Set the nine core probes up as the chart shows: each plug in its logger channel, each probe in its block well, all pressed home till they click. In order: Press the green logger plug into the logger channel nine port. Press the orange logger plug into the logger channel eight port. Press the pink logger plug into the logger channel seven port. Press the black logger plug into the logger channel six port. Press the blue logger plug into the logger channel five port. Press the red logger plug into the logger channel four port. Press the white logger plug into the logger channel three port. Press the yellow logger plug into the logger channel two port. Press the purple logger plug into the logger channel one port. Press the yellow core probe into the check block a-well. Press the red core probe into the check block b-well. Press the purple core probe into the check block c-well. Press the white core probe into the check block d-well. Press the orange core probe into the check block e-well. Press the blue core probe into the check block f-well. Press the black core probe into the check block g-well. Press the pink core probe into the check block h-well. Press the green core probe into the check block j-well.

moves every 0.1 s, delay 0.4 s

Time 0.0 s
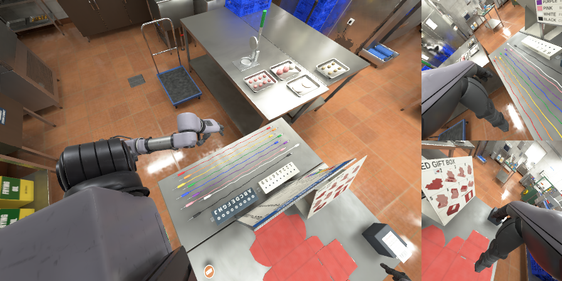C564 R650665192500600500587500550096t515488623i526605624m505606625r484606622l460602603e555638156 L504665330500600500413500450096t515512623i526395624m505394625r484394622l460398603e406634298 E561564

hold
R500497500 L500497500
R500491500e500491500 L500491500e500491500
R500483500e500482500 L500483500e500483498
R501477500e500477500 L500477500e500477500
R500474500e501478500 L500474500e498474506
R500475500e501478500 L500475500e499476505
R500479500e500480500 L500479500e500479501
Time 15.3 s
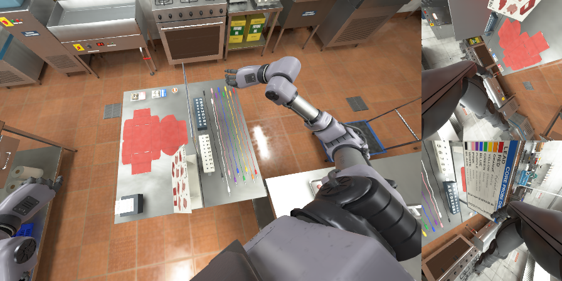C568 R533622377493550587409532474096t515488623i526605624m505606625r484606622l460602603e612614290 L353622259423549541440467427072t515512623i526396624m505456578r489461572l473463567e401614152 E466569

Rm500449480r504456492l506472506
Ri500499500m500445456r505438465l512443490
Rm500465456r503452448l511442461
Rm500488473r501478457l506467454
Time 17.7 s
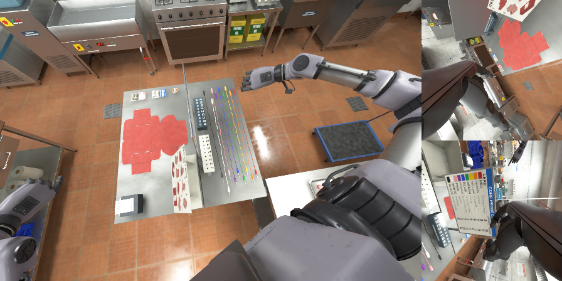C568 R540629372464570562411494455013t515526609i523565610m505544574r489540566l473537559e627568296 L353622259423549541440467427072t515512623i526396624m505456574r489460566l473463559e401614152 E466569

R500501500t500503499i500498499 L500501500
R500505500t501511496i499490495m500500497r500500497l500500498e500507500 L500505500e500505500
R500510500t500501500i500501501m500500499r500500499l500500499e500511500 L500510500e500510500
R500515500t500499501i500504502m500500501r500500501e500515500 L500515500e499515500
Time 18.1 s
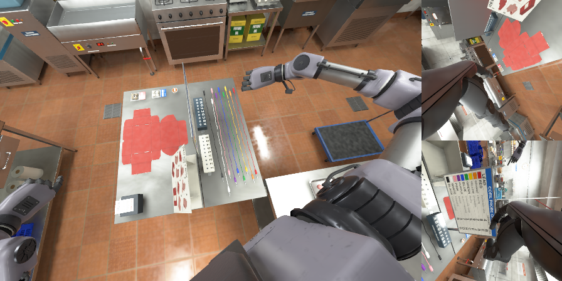C568 R540629372464570562411493455011t516526608i522562609m505543575r489540566l473538559e627568296 L353622259423549541440467427072t515512623i526396624m505456574r489460566l473463559e401614152 E466569

R500519500r500500502l500500501e500521500 L500519500e500519500
R500524500m500500501e501530498 L500524500e502523500
R500524500e501530498 L500524500e502523500
R500521500e500523499 L500520500e501520500
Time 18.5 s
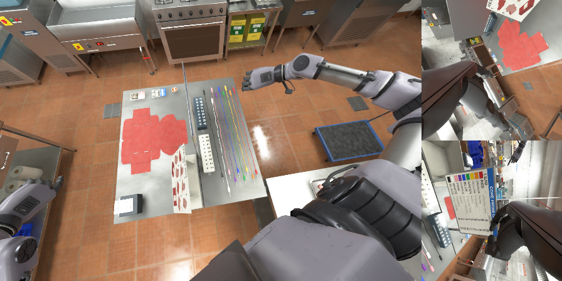C569 R537632368462570561412493453003t516533607i522559608m505544573r489540565l473538559e626571294 L353625251422549539442467426072t515512623i526396624m505456574r489460566l473463559e403616145 E466569

R500519501e500521500 L500519500e500520500
R500520500e500521500 L500520500e500521500
R500521500e500522500 L500521500e500521500
R500520500e500519500 L500520500e500520500
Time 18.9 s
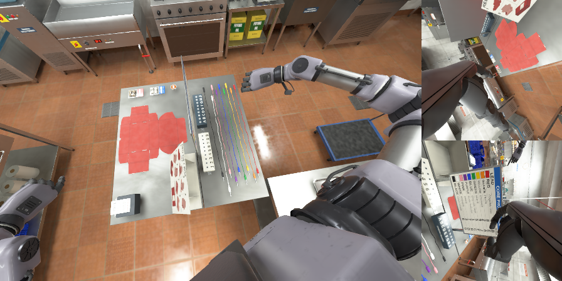C568 R540632373462570561412493453009t516530608i522563610m505543575r489540566l473538559e628572298 L354625256423549540441467426072t515512623i526396624m505456574r489460566l473463559e405616150 E466569

R499520500e500520500 L500520500e500520500
R500521500e500522500 L500521500e500521500
R500521500e500520500 L500520500e500521500
R500521500e500520500 L500521500e500521500
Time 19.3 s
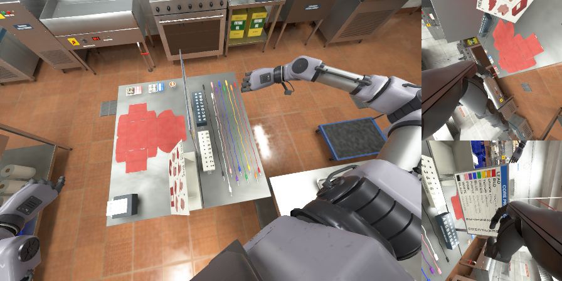C569 R541633373461570560413493452009t516529608i522563610m505543575r489540566l473538559e630574299 L357626253422549539442467425072t515512623i526396624m505456574r489460566l473463559e410617148 E466569

R500521500e500521500 L500521500e500521500
R500519500e500518500 L500520500e500520500
R500519500e500518500 L500520500e500520500
R500519500e500519500 L500519500e500519500
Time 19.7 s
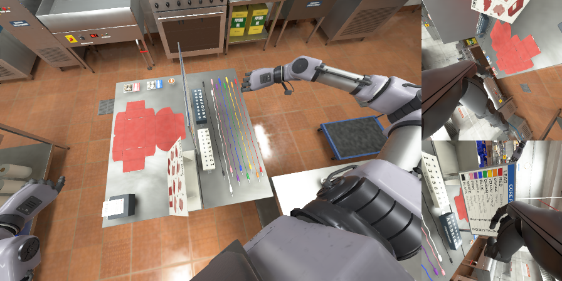C568 R542632372464570562411493455009t516529608i522563610m505543575r489540566l473538559e629573295 L355625259423549541440467427072t515512623i526396624m505456574r489460566l473463559e403616152 E466569

R500520500e500520500 L500519500e500519500
R500519500e500519500 L500519500e499519500
R500520500e500520500 L500520500e500520500
R500519500e500519500 L500519500e500519500
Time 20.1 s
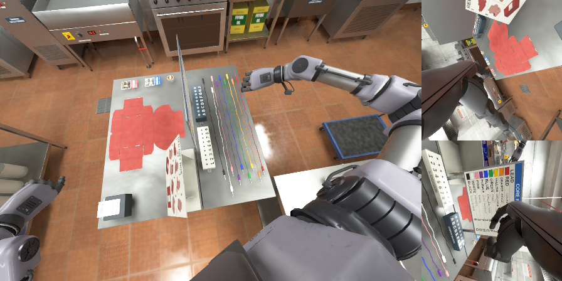C569 R544630370463570561411493454009t516529608i522563610m505543575r489540566l473538559e632571294 L358623254423549540441467426072t515512623i526396624m505456574r489460566l473463559e408615148 E466569

R500519500e500518500 L500518500e499519500
R500516500e499511502 L500516500e498518500
R500511500e499504502 L500511500e497513499
R500506500e499502501 L500506500
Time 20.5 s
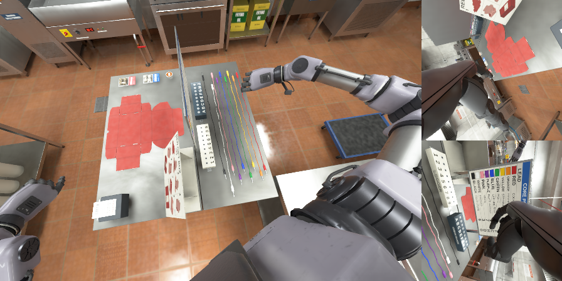C569 R540631370462570561412493453009t516529608i522563610m505543575r489540566l473538559e628572295 L355624253423549540441467426072t515512623i526396624m505456574r489460566l473463559e406615147 E466569

Re500501500
hold
hold
hold
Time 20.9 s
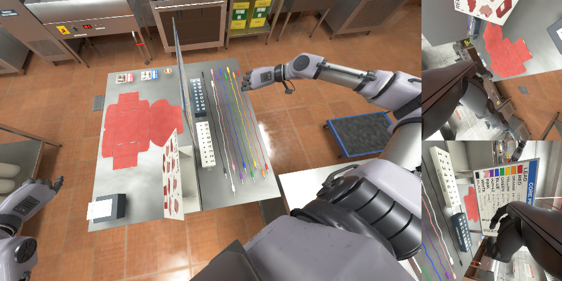C569 R539629372461570560413493451009t516529608i522563610m505543575r489540566l473538559e629569300 L356622251422549538443467425072t515512623i526396624m505456574r489460566l473463559e409614146 E466569

hold
R500504497498500500500
R501509494496500499500
R501518488493501499500
R502527481490502498500
R504537472485502497500
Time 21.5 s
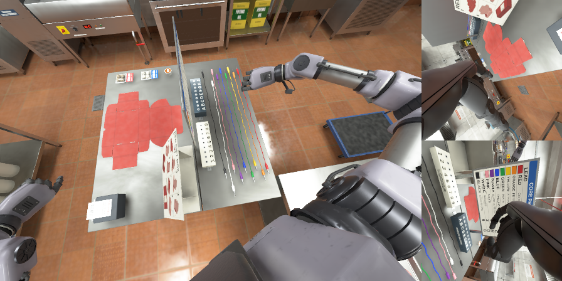C569 R539629372461570560413493451009t516529608i522563610m505543575r489540566l473538559e629569300 L356622251422549538443467425072t515512623i526396624m505456574r489460566l473463559e409614146 E466569

R505543466482503496500
R506545461480504496500
R507543460480504496500
R508540459480504495500
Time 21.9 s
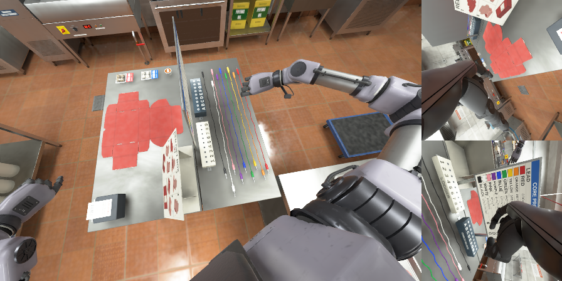C569 R540636367463576553412490453009t516529608i522563610m505543575r489540566l473538559e629572299 L356622251422549538443467425072t515512623i526396624m505456574r489460566l473463559e409614146 E466569

R509538457480505494500
R510538455480506493500
R510535455481506493500
R511533453481507493500
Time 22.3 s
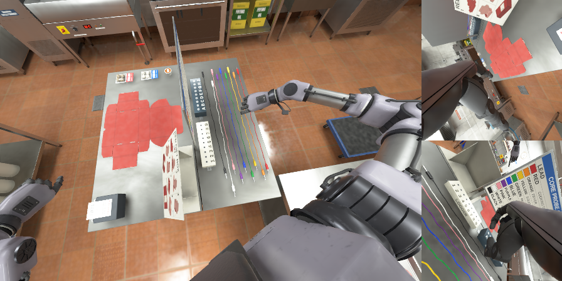C569 R543656350470590532409484462009t516529608i522563610m505543575r489540566l473538559e631582295 L356622251422549538443467425072t515512623i526396624m505456574r489460566l473463559e409614146 E466569

R512531452481508492500
R512531451481508491500
R512531451481508491500
R512532453483509491500
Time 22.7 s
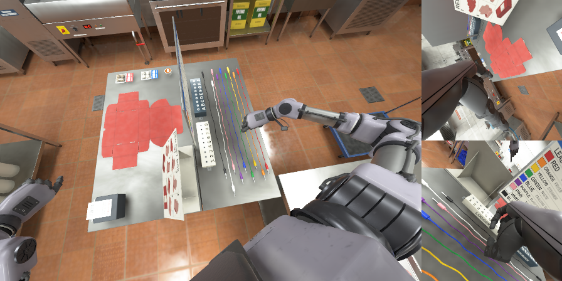C569 R548672331481598506405483474009t516529608i522563610m505543575r489540566l473538559e632592288 L356622251422549538443467425072t515512623i526396624m505456574r489460566l473463559e409614146 E466569

R512533456484509490500
R510531462487507491500
R507526471490505493500
R505518481493504495500
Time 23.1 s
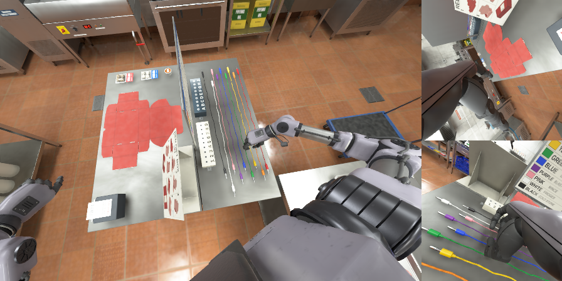C569 R554686309493598480401491490009t516529608i522563610m505543575r489540566l473538559e634602276 L356622251422549538443467425072t515512623i526396624m505456574r489460566l473463559e409614146 E466569

R503512488496503497500
R502507493498502498500
R501504496
hold
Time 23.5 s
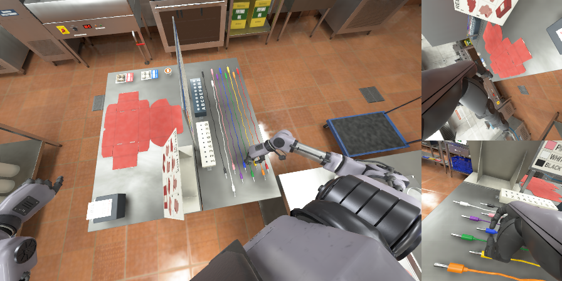C569 R558697293501593463400502501009t516529608i522563610m505543575r489540566l473538559e631616261 L356622251422549538443467425072t515512623i526396624m505456574r489460566l473463559e409614146 E466569

hold
R500500500
hold
hold
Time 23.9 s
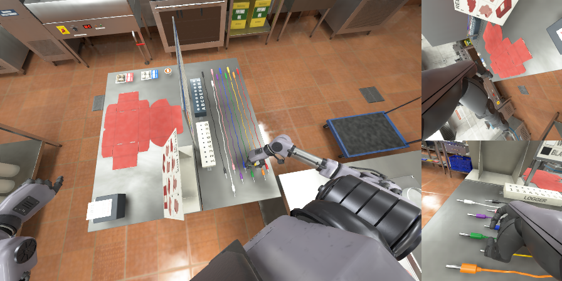C569 R560702288503591458400506505009t516529608i522563610m505543575r489540566l473538559e630619256 L356622251422549538443467425072t515512623i526396624m505456574r489460566l473463559e409614146 E466569

R499507491499506500500
R499514483499511500500
R499517481500508500500
R500515488
R500510495
R501506497500500500500
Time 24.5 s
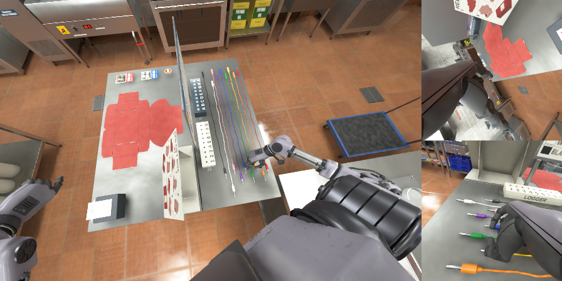C569 R560703287502590457401506508009t516529608i522563610m505543575r489540566l473538559e630619255 L356622252422549538443468425072t515512623i526396624m505456574r489460566l473463559e409614146 E466569

hold
R500501500
hold
hold
